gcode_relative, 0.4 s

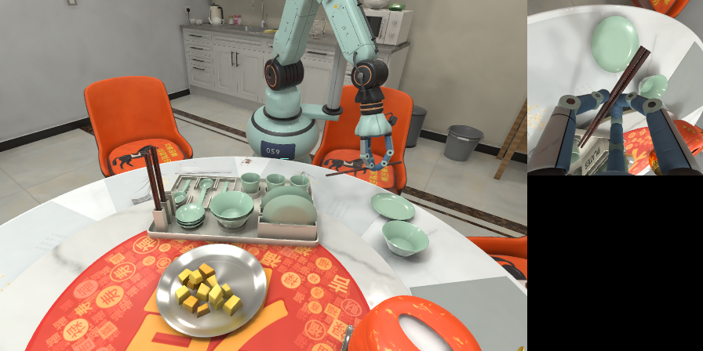R 367 320 147, 27 22 -94, 93 21 31, 7, tips 0 -18 147, 6 6 144, -5 6 144. Base. Camera 1139 129 569, -83 -14 -54, -18 98 2

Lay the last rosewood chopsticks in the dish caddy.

G91 G1 X15.8 Y-101.0 Z32.3 A10.9 B-5.2 C-17.3 S0.0
